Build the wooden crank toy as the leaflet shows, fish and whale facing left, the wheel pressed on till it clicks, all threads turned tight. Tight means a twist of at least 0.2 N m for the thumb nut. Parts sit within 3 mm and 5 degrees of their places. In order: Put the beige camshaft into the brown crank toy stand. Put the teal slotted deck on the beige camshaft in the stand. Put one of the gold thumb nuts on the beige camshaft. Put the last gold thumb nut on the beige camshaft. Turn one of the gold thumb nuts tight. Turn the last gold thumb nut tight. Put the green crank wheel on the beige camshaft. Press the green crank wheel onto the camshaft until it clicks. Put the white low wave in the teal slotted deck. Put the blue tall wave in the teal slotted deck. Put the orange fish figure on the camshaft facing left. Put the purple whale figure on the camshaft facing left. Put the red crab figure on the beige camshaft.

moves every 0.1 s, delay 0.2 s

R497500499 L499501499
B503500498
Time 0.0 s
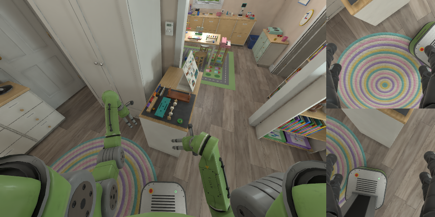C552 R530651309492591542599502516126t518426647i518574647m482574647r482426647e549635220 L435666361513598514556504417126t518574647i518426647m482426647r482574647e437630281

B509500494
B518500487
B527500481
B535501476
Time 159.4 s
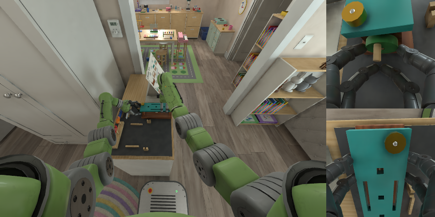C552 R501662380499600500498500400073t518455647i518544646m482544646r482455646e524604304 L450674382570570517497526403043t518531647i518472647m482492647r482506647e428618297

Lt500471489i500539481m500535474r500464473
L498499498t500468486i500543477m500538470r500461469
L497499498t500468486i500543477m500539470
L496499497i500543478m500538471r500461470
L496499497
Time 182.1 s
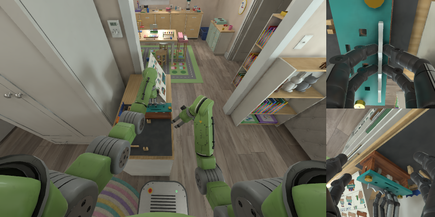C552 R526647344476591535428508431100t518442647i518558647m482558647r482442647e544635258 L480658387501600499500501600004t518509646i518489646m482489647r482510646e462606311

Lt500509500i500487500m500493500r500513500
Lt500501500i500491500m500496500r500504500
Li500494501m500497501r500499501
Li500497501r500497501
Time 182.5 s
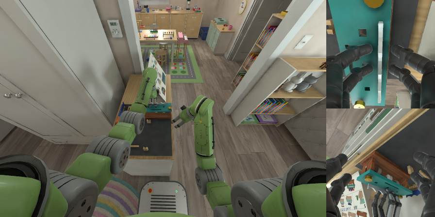C552 R526647344476591535428508431100t518442647i518558647m482558647r482442647e544635258 L480658387501600499500501600029t518523646i518478646m482480646r482523646e462606311

Li500499501r500497500
Li500500501
Li500501501
Li500502501
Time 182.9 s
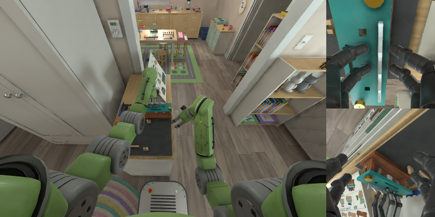C552 R526647344476591535428508431100t518442647i518558647m482558647r482442647e544635258 L480658387501600499500501600031t518521646i518474646m482478647r482521647e462606311

Li500503501
Li500503501m500501500
Li500504501
Li500504500
L498501496i500505500m500501500
Li500505499
L498500496i500505499
L499498496
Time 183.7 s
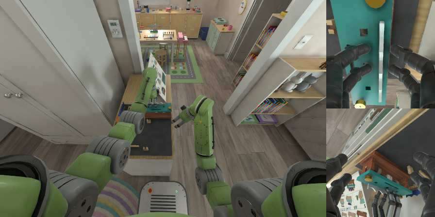C552 R526647345476591535428508431100t518442647i518558647m482558647r482442647e544635259 L480657387501600498500502600028t518521646i518477648m482479647r482521647e462606311

L499491497i500503499
L498483496i500500499
L492478495502496500500i500499500
L485477494505490500500
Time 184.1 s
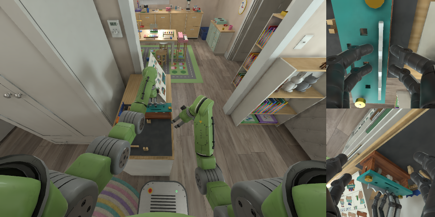C552 R526647344476591535428508431100t518442647i518558647m482558647r482442647e544635258 L480655387501600499500501600024t518521646i518481646m482479647r482521646e462606310

L473485493510482499500i500498501
L461496493514475498500i500499500
L452501492516470496500
L448502492517468494500
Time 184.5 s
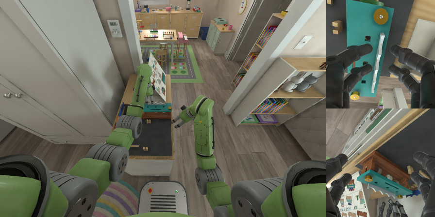C552 R526647344476591535428508431100t518442647i518558647m482558647r482442647e544635258 L471648386501599510481490598026t518521646i518480647m482479647r482521646e458610307

L445505492514466491500
Re502499506 L444509493509464490500e479519486
L444516494499465490500
L445522495490466490500
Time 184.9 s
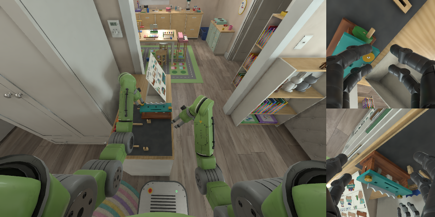C552 R526646344476591535428508431100t518442647i518558647m482558647r482442647e544635259 L449649384501595533435475572026t518521646i518479646m482479647r482521646e449624294

L448523496486467492500
L453523496484470494500
L460519495486474496500
L467515495488479498500
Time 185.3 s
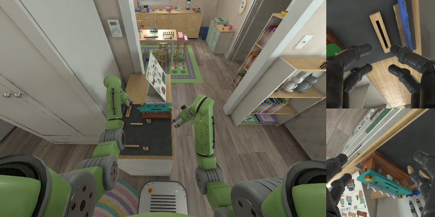C552 R526646344476591535428508431100t518442647i518558647m482558647r482442647e544634258 L427658382500598518406494533026t518521646i518479646m482479647r482521646e438622296

L476511496491484499500
L483507496494489500500
L491504496498494500500
L497501497500498500500
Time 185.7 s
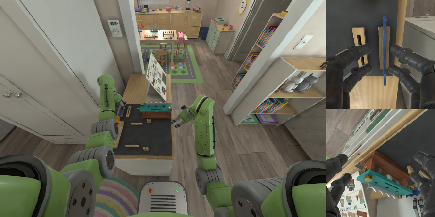C552 R526646344476591535428508431100t518442647i518558647m482558647r482442647e545634258 L414664381501600501400500505026t518521646i518479646m482479647r482521646e431613304

hold
hold
hold
hold
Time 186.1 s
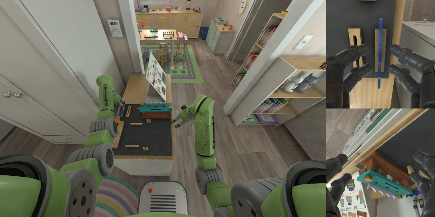C552 R526646344476591535428508431100t518442647i518558647m482558647r482442647e544634258 L412664381500600500400500501026t518521646i518479646m482479647r482521646e430612305

L500508498
L500517498
L500522498
L499522497
L499520497
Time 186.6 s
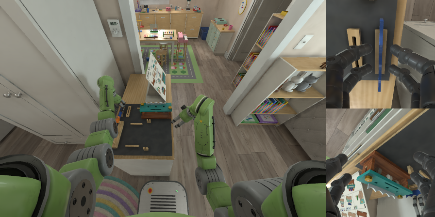C552 R526646344476591535428508431100t518442647i518558647m482558647r482442647e544634258 L413668381500600500400500502026t518521646i518479646m482479647r482521646e430613305

L499515497
L500507497
hold
L500500498
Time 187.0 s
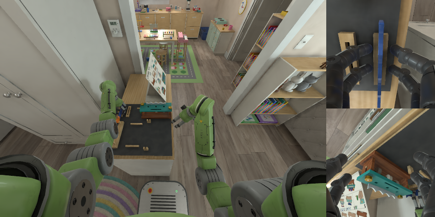C552 R526646344476591535428508431100t518442647i518558647m482558647r482442647e544634258 L413676381500600500400500502026t518521646i518479646m482479647r482521646e430614304

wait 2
Lt500498501i500502500m500503500r500497500
Lt500496501i500504500m500505500r500495500
L500500497500501500500t500496500i500504500m500505500
Lt500494500i500504500m500505500r500495500
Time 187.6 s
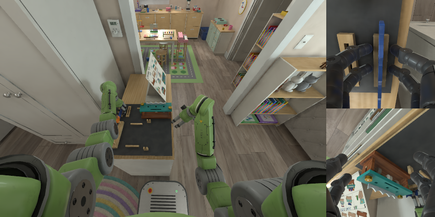C552 R526646344476591535428508431100t518442647i518558647m482558647r482442647e544634258 L413677381500600500400500502025t518521646i518480646m482479647r482521646e430614304

L499500498500500500500t500494500i500505500m500505500r500495500
L499499498t500495500m500506500r500495500
Lt500495500i500505500m500506500r500495500
Lt500495500i500505500m500506500r500495500
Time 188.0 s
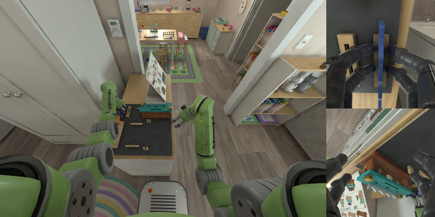C552 R526646344476591535428508431100t518442647i518558647m482558647r482442647e544634258 L413677381500600500400500502014t518514647i518484646m482485647r482515647e430614304

Lt500495500i500505500m500506500r500495500
Li500505500m500501500r500495500
Lt500494497i500508497m500510496r500492497
Lt500483490i500524487m500526485r500476486
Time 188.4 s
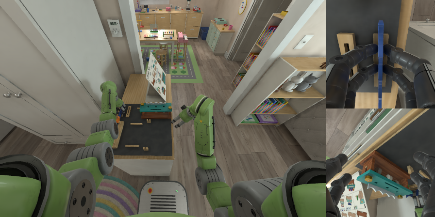C552 R526646344476591535428508431100t518442647i518558647m482558647r482442647e544634258 L413677381500600500400500502003t518509647i518490647m482491648r482510647e430614304

Lt500473483i500537475m500539473r500463474
L500498497t500471481i500540470m500542468r500460470
L501489497500501500500r500461471
L505478497500503500500i500539471m500541469
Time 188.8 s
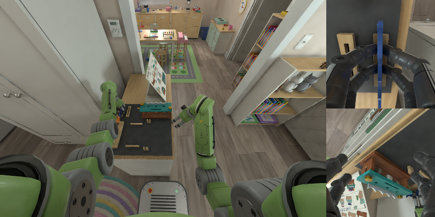C552 R526646344476591535428508431100t518442647i518558647m482558647r482442647e544634258 L413677381500600500400500502000t518507646i518491646m482492647r482507646e430614304

L513469496500508499500
L521463495500514499500
L527457495500518498500
L532454494500521498500
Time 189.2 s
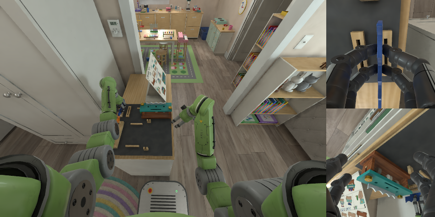C552 R526646344476591535428508431100t518442647i518558647m482558647r482442647e545634258 L417666380500600500401500511000t518507646i518491646m482492646r482507646e432614304

L539460493500526498500
L547470493499531498500
L553483492500535497500
L557493492500538497500e527490501
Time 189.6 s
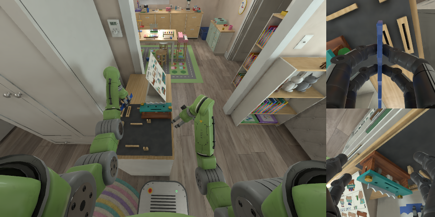C552 R526646344476591535428508431100t518442647i518558647m482558647r482442647e544634258 L432649379502600501410501544000t518507646i518491646m482492646r482507646e438611303

Re502501506 L558499491501539497500e528489500
L557500491502538497500e527493501
Re501503508 L554502491502536497500e525496502
L550499493502533497500
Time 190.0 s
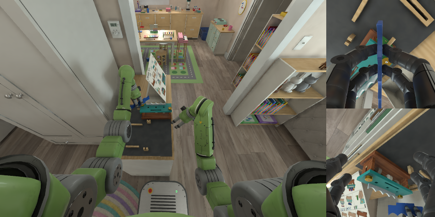C552 R526648344476591535428508431100t518442647i518558647m482558647r482442647e544635258 L457647376506600500448503585000t518507646i518491646m482492646r482507646e448609301

L541501492502527497500
L532503493502521497500
L518510495501513498500
L506516497501506499500
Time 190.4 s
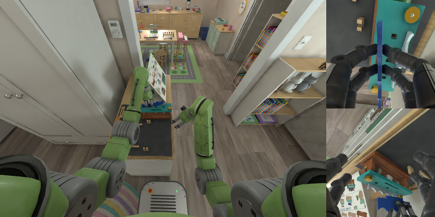C552 R526648344476591535428508431100t518442647i518558647m482558647r482442647e544636258 L477648374509600500491501600000t518507646i518491646m482492646r482507646e456609299

L500512497
hold
hold
hold
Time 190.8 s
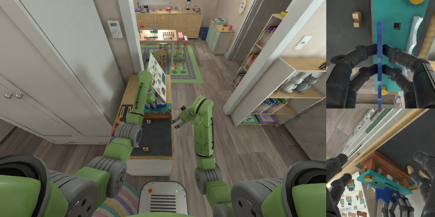C552 R526648344476591535428508431100t518442647i518558647m482558647r482442647e544636258 L481653373510599500500500600000t518507646i518491646m482492646r482507646e458613299

hold
L499502498497501499500t500473483
L499504499494502498500
L499503499
L499503497
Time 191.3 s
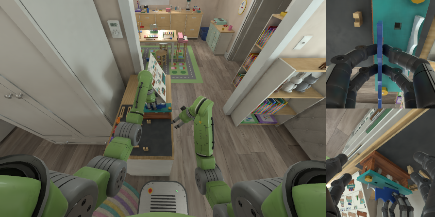C552 R526648344476591535428508431100t518442647i518558647m482558647r482442647e544636259 L481653374511599497501503600000t518507646i518491646m482492646r482507646e458612300

L499503496
L498502496
L498502497
L497503497
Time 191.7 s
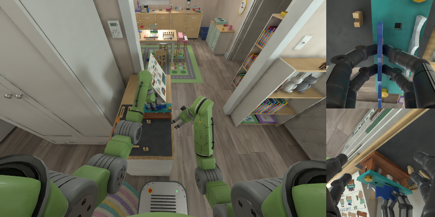C552 R526648344476591535428508431100t518442647i518558647m482558647r482442647e544636258 L481655374512599495502505600000t518507646i518491646m482492646r482507646e458611301

L496503497500500501500
L495503497
L496502497500500501500
hold
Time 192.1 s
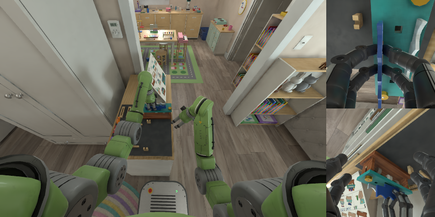C552 R526648344476591535428508431100t518442647i518558647m482558647r482442647e544636258 L480656374511599495502505600000t518507646i518492646m482492646r482507646e458612301

hold
hold
hold
L500500497500500503500
L501501497500500505500
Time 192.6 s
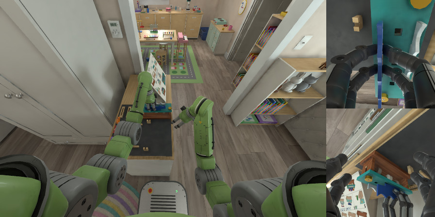C552 R526648344476591535428508431100t518442647i518558647m482558647r482442647e544636258 L480657374510599495502505600000t518507646i518492646m482492646r482507646e458612301

L501502497500500506500
L500503497500500505500
L500504496
L499504496
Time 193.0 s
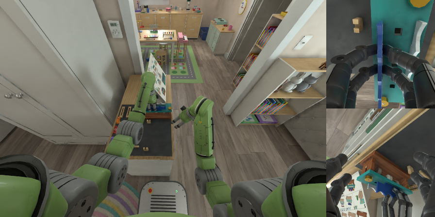C552 R526648344476591535428508431100t518442647i518558647m482558647r482442647e544636258 L480657374503600495501505600000t518507646i518492646m482492646r482507646e460611301

hold
L499501497
hold
hold
